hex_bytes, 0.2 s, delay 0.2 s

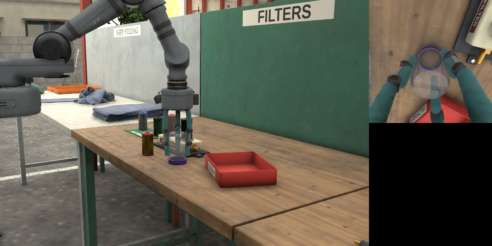R -23 314 1231, 0 100 0, 3 0 100, 57. Camera 357, 0 18 98, 100 0 0

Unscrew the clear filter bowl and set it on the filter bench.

8007FF80080080080064A
